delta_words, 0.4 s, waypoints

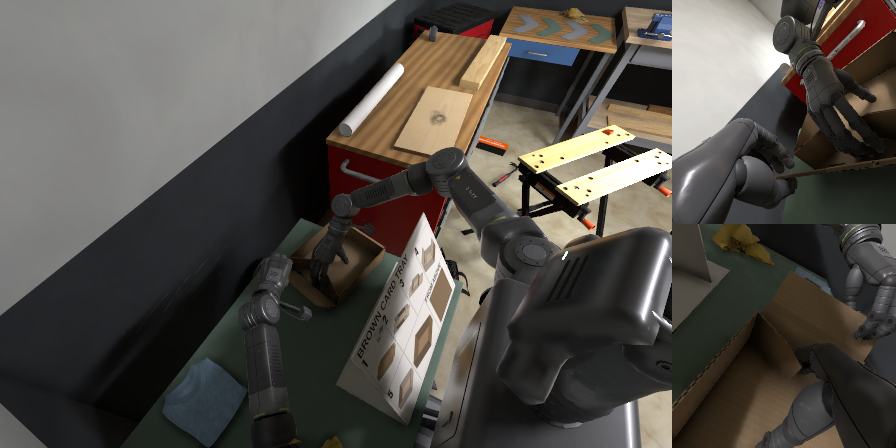R -29 873 541, 9 98 -15, -68 -5 -73, 96, tips 15 -13 123, 21 106 124, 4 106 125, -13 107 122, -27 103 103. L -167 798 494, -8 87 49, -22 46 -86, 9, tips 14 -33 124, 21 -56 125, 4 -59 125, -13 -64 121, -27 -61 110. Base. Camera 1689, -2 76 65, 100 2 0

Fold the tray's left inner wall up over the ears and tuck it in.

R right 2 down 4 tipright 1 close 7t501503501i499500500m499495501r500500500l498504498 L right 7 up 6 away 6 tipnear 2 tipleft 2 close 9t501492498i500500500m500500500r500500500l499502500 B500500500
